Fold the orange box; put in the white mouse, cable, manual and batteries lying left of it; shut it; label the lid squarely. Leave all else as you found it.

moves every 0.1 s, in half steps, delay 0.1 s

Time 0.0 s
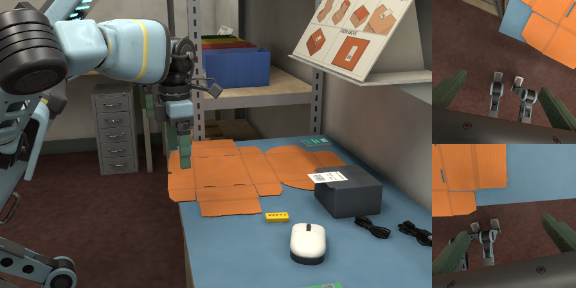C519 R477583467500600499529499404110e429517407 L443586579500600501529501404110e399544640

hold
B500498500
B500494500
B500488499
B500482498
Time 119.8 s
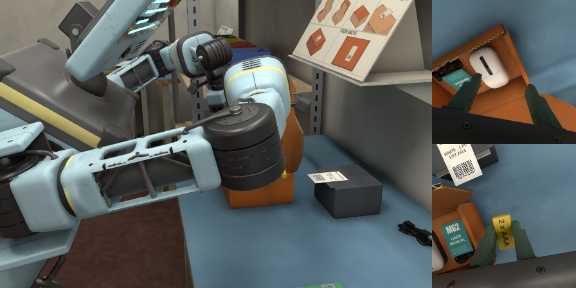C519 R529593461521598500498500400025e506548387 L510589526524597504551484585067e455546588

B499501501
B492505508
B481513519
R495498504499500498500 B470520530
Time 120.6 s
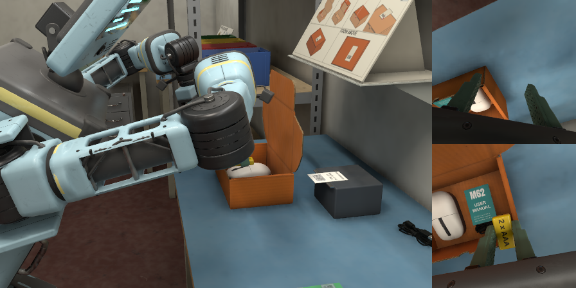C519 R510592485521598501509500400025e495547409 L483588547524597506541484590067e420546603

hold
hold
hold
hold
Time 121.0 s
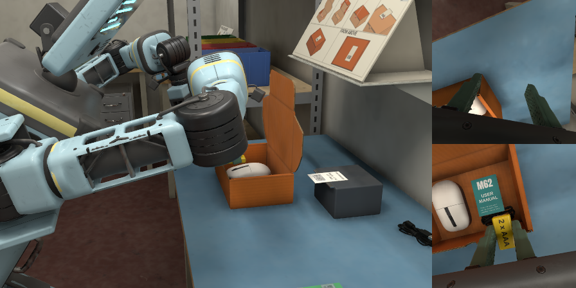C519 R510593485521598502509500400025e495548409 L483589548523597506541484590067e420546602

hold
hold
R504500502 L506494501500504500500
R528500517501498504500 L526464508501524504500
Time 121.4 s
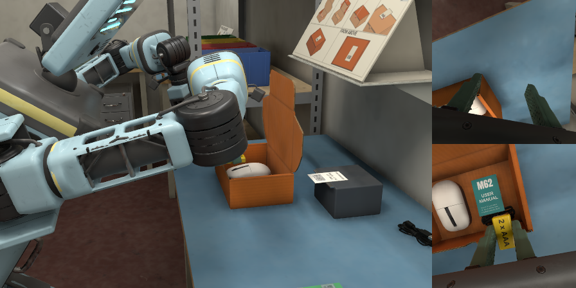C519 R509593486521598502509500400025e495548409 L482588548523597506541484590067e420546602

R556502530499496508500 L551432514502546509500
R568506536499496508500 L562418516502558509500
R567510535499496508500 L565418516502560509500
R548530526499496506500 L568424513502558509500
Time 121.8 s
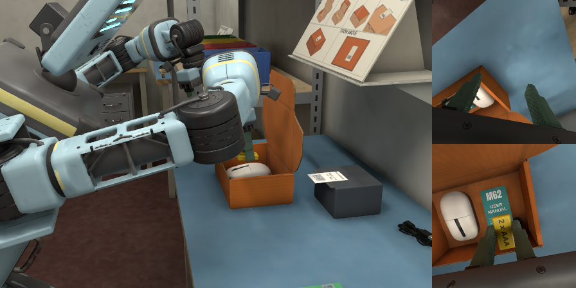C519 R521594492515599502512500401025e494550419 L493574551518598500570487570067e428541597

R531554517500498503500 L576432507502558509496e559468445
R517578509 L589456495500550507500e569472432
R507588502 L598482483501540504496
R501566502 L597500479502532503500
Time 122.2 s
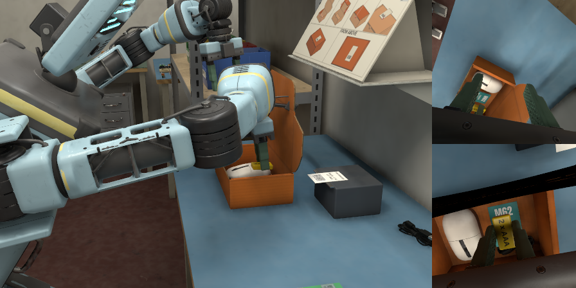C519 R526607495512599501513499401025e495558422 L511562552510599494592493538059e443536583

R500536500 L590502479502528503497
R500514500 L565504486501522502500
R499506498501500502500 L531504494
R498502501501500502510 L508502501502502499500
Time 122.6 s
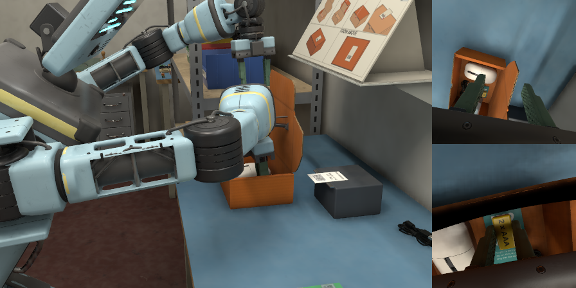C519 R527614495512599501513500401025e495561422 L527562548506600493598495520056e454536568

R498500501500500500509
L500500500
hold
hold
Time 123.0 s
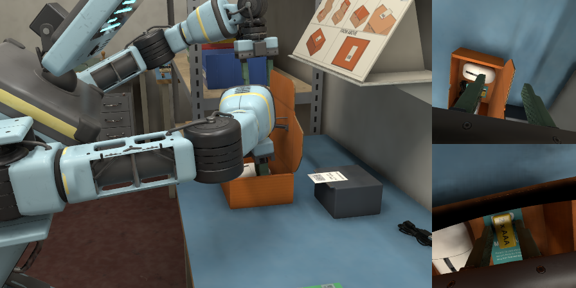C519 R526614495512599501513500401034e495561422 L527562548507600494598495520056e454535568

hold
R500454500 L502500506
R499410498 L504500509
R496392491500504500500 L502500506
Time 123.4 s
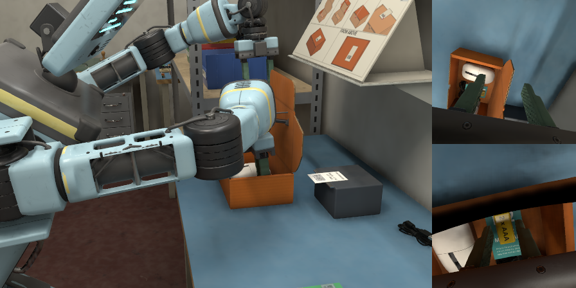C519 R527604495512599502513500401034e495556422 L528562549507600494598495520056e454535568

R490406480501514502500
R483420458504534502500
R473436438506552505500
R469444426508562507500
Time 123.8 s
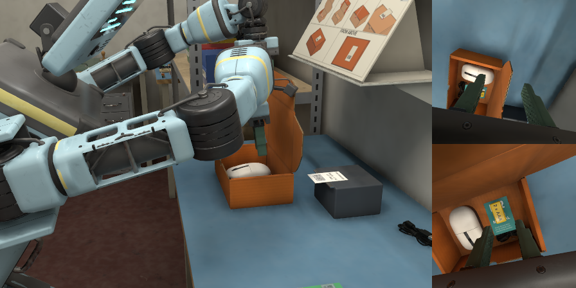C519 R523587486511599502489503401034e494547414 L528562549507600494598495520056e454536568

R471448426508564507500e497472430
R486450435508564507500e492470440
R499452446508564507500
R511454452508564507500
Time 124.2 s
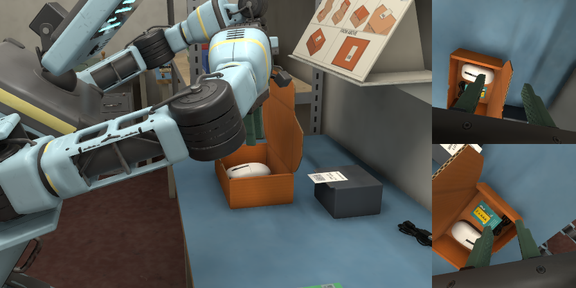C519 R519575472508600503444507417034e493541401 L527562549507600494598495520056e454536568

R519452455506562505500
R522452456506564505500
R524454462508564507507
R539462475508562507500
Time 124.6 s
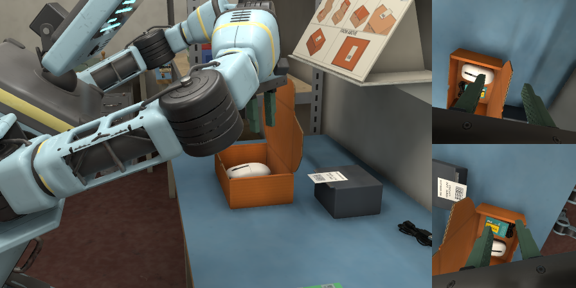C519 R524565463506600505412508453040e491537395 L527562549507600494598495520056e454536568

R556474495506558505516
R573492523505552504500
R579504541504542502500
R554508532503524500500
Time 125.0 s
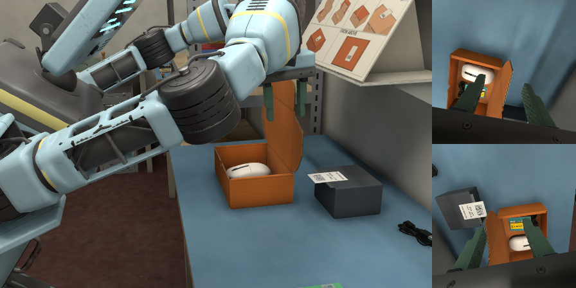C519 R538562466505600507401505490056e491535406 L527562549507600494598495520056e454536568

R521504511502508499500
hold
hold
R499522508500500500500 L504522495
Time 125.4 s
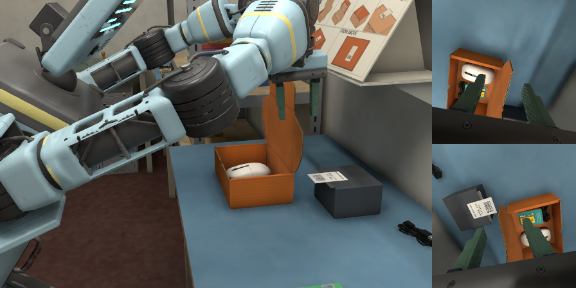C519 R541563467505600508400506494056e491536409 L527562549507600494598495520056e454535568

R495542514500502500496 L506542491500498500496
R496552511500504500500 L506554491500496500500
R498546507500506500496 L504546492500494500496
R498528504501504502496 L501528494
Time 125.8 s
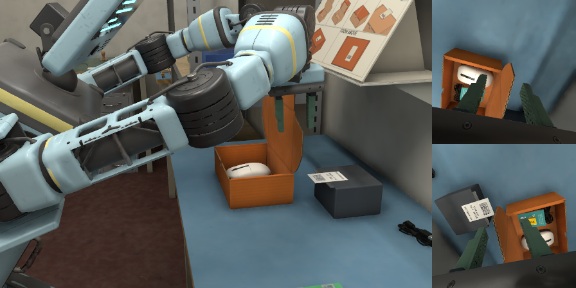C519 R540572470505600507400506497049e493540407 L528572547507600494597495523048e454540571

R498510501501502502496 L499508498500498500496
R500500500500500500496
R500500500500500500496 L500500500500500500496
R500500500500500500496
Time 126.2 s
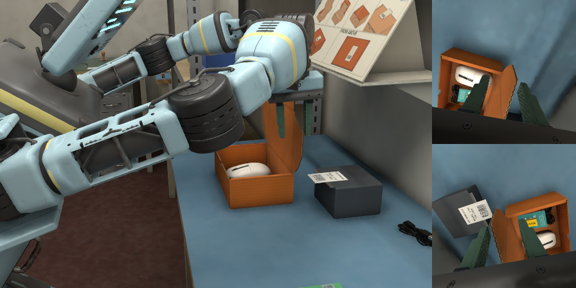C519 R540574470505600508400505498041e493541407 L528573547507600494597495524040e454541571

R500500500500500500496 L500500500500500500496
R500500500500500500496 L500500500
R500500500500500500496 L500500500500500500496
R500500500500500500496
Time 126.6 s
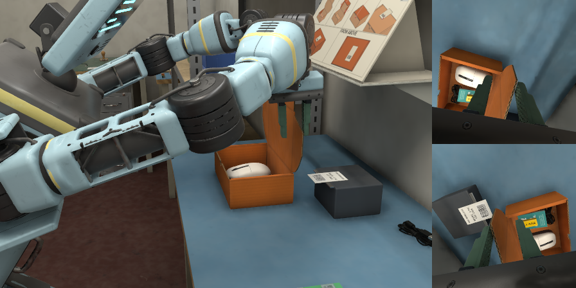C519 R540574470505600508400505498033e493541407 L528573547507600494597495524032e454541571

R500500500500500500496 L500500500500500500496
R500500500500500500496
R500500500500500500496 L500500500500500500496
R500500500500500500496
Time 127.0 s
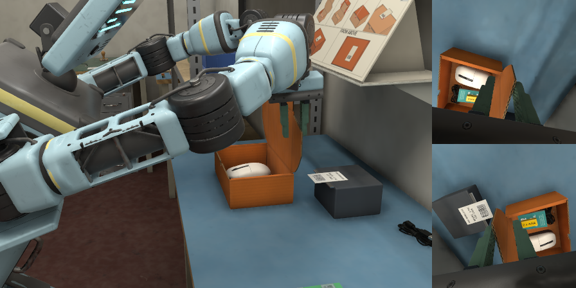C519 R540574470505600508400505498025e493541407 L528573547507600494597495524024e454541571

R500500500500500500496 L500500500500500500496
R500500500500500500496
R500500500500500500496 L500500500500500500496
R500500500500500500496
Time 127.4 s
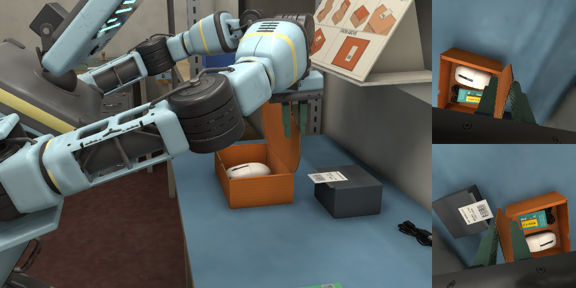C519 R540574470505600508400505498017e493541407 L528573547507600494597495524016e454541571

R500500500500500500496 L500500500500500500496
R500500500500500500496
R500500500500500500496 L500500500500500500497
hold
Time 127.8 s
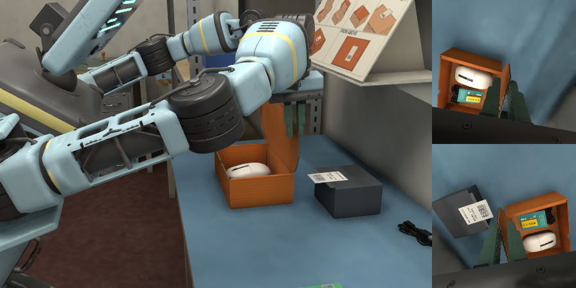C519 R540574470505600508400505498009e493541407 L528573547507600494597495524008e454541571

R500500500500500500497 L500500500500500500497
hold
R500500500500500500497 L500500500500500500497
hold
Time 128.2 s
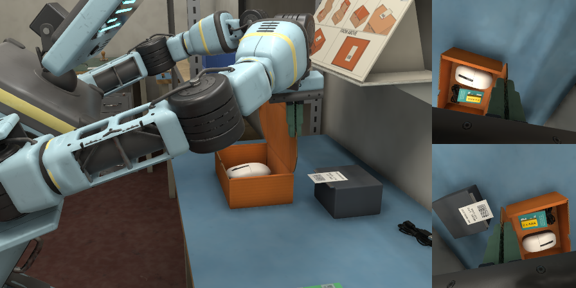C519 R540574470505600508400505498002e493541407 L528573547507600494597495524002e454541571

R498500501500504500500 L498500501500496500500
R491500502502522499506 L493500498497478500506
R484502502503542500500e497492482 L486502495497458500500
R481502505503552500500e496490485 L482502493497448500500
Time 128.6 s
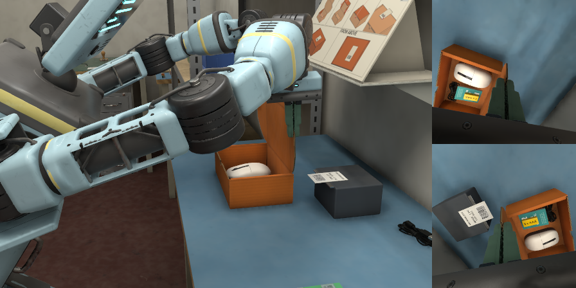C519 R538574470506600508401505514002e493540405 L527573547508600495592494538002e453541573

R479502506503552500500e496490488 L483502491496446501500
R480502507503552500500 L483502488496446501500
R482502509504552502500 L485502487496446501500
R484502512504554502500 L488502487497446502500e491488504
